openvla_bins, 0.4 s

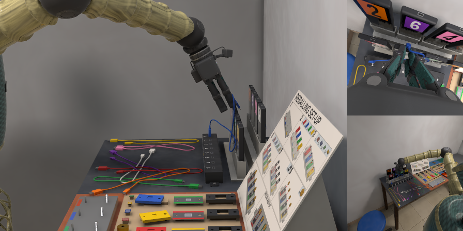R 152 -36 1674, 47 86 20, -3 24 -97, 10. Base. Camera 521, -3 -97 -23

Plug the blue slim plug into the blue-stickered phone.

128 118 125 128 123 148 0 128 128 128
